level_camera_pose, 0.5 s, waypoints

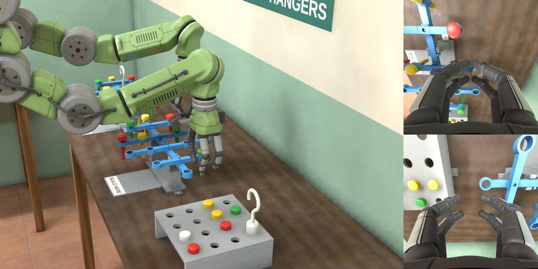R 5 617 1189, 0 100 1, -39 -1 92, 31, tips 18 -24 147, 18 24 147, -18 23 146, -18 -23 146. L -45 597 1469, -1 100 -1, 92 1 38, 3, tips 18 9 147, 18 -9 147, -18 -9 146, -18 10 147. Base. Camera 1584, 0 41 91, 100 0 0
R501654547500600501461499592031t500500500i500500500m500500500r500500500 L489649617499600499592501538003t500500500i500500500m500500500r500500500 B500500500

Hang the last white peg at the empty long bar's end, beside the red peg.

R496659506500600500462500592031i500501500m500501501r500499500 L493649619499600500592501539003 B501500500
